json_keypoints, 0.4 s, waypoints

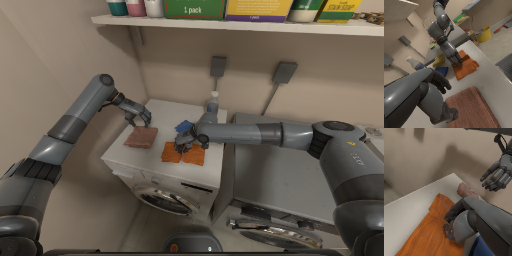R 501 42 867, 0 1 -100, 13 99 1, 0, tips 18 43 120, 25 59 124, 6 60 124, -14 58 121. L 593 261 967, -1 0 -100, -3 100 0, 46, tips 16 -15 124, 26 -78 125, 6 -78 125, -15 -78 120. Base. Head 0 46. Camera 130 0 1416, 70 0 -72, 0 -100 0
{"right": {"points": [501.0, 40.8, 986.8, 499.6, 32.1, 866.7, 502.2, 52.2, 867.0], "thumb": [17.9, 42.9, 120.1], "index": [24.6, 59.1, 123.6], "middle": [5.6, 60.2, 123.6], "ring": [-13.5, 57.6, 121.4]}, "left": {"points": [594.1, 261.2, 1087.0, 592.2, 294.4, 967.0, 593.9, 228.2, 967.0], "thumb": [16.5, -15.3, 123.6], "index": [26.4, -77.9, 124.6], "middle": [5.6, -77.9, 125.0], "ring": [-15.4, -78.2, 120.5]}, "base": [0.0, 0.0, 0.000], "head": [-0.001, 0.801]}

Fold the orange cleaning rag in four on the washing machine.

{"right": {"points": [501.3, 41.1, 992.3, 499.8, 32.2, 872.2, 502.3, 52.0, 872.4], "thumb": [18.9, 51.9, 117.0], "index": [23.6, 50.1, 120.6], "middle": [5.6, 55.6, 122.2], "ring": [-13.4, 55.4, 120.5]}, "left": {"points": [594.7, 261.4, 1087.1, 592.7, 294.6, 967.1, 594.4, 228.3, 967.1], "thumb": [16.6, -15.5, 123.6], "index": [26.2, -77.8, 124.6], "middle": [5.6, -78.0, 124.9], "ring": [-15.2, -77.9, 120.5]}}
